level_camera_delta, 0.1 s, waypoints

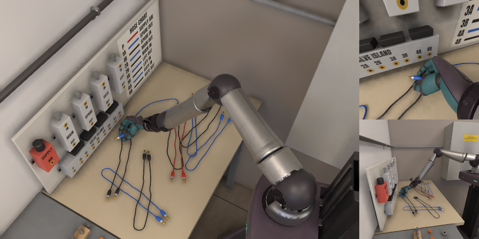R -241 1264 851, -61 73 -32, -47 0 88, 12, tips 15 28 124, 15 66 125, 7 44 74, -11 40 66, -21 39 60. Base. Camera 1280, 0 80 59, 100 0 0

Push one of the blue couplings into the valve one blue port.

R498501502507501486501t500500500i499500500m500500500r500500501l500500500 B499500500
